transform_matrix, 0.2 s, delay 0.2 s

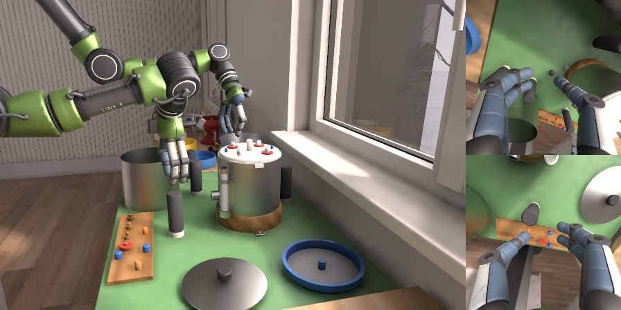R 454 -89 178, 0 -1 -100, 33 -94 1, 42, tips 0 -30 146, 12 29 147, -12 29 147. L 657 210 203, 0 0 -100, 44 -90 1, 33, tips 0 25 146, 12 -25 146, -12 -25 147. Base. Camera 450 -850 452, 18 94 -29, 98 -19 -1
right matrix: 0.943 0.333 0.004 0.454 0.333 -0.943 -0.013 -0.089 0.000 0.014 -1.000 0.178; gripper: 0.042; thumb: 0.000 -0.030 0.146; index: 0.012 0.029 0.147; middle: -0.012 0.029 0.147
left matrix: 0.897 0.442 0.003 0.657 0.442 -0.897 -0.005 0.210 0.000 0.005 -1.000 0.203; gripper: 0.033; thumb: 0.000 0.025 0.146; index: 0.012 -0.025 0.146; middle: -0.012 -0.025 0.147
base: 0.000 0.000 0.000

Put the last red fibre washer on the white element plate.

right matrix: 0.886 0.463 0.000 0.351 0.463 -0.886 -0.007 -0.111 -0.004 0.006 -1.000 0.123
left matrix: 0.897 0.442 0.003 0.657 0.442 -0.897 -0.004 0.210 0.001 0.005 -1.000 0.202; gripper: 0.032; middle: -0.012 -0.024 0.147
